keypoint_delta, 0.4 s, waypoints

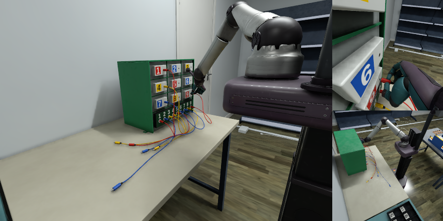R 195 255 1158, -36 86 37, 67 -3 74, 2, tips 18 34 106, 19 57 108, 6 45 63, -10 43 57, -22 41 51. Base. Camera 418, -1 31 95, 100 3 0

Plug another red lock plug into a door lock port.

R497499502504500502498500496t501509496i501491495m500500500r500500499l501499501
